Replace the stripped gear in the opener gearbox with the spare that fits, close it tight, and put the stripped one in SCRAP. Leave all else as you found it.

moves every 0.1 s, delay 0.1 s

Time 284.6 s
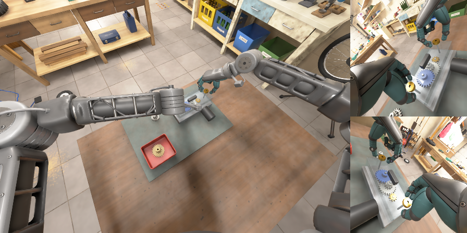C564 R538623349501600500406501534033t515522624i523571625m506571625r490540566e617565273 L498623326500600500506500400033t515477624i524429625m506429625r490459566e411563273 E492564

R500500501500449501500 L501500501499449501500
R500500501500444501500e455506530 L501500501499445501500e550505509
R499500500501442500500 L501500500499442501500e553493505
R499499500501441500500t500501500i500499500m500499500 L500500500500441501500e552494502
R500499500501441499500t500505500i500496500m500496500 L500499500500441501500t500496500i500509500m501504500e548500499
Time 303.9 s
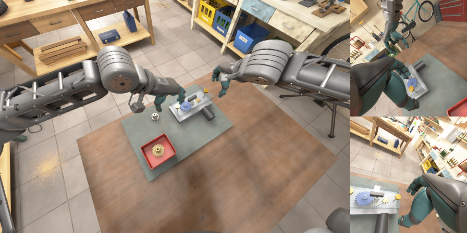C564 R541596331500600501488499599067t515505624i523588625m507588625r490540566e624551263 L491595310500600501413501450067t515494625i524412625m506412625r490460566e389558260 E492564

hold
hold
R500500500
hold
hold
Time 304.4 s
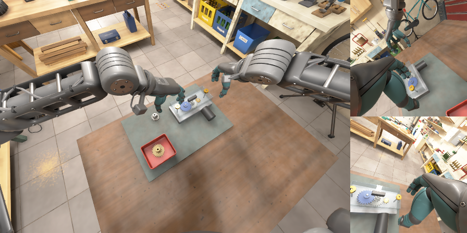C564 R541596331500600501486499599067t515505624i523588625m507588625r490540566e625551263 L491595309500600501415501448067t515494625i524412625m506412625r490460566e389558260 E492564

hold
hold
hold
hold
hold
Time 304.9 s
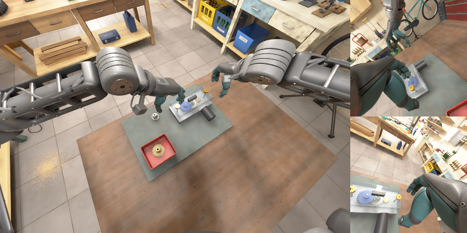C564 R541596331500600501486499599067t515505624i523588625m507588625r490540566e625551263 L491595309500600501415501448067t515494625i524412625m506412625r490460566e389558260 E492564

done
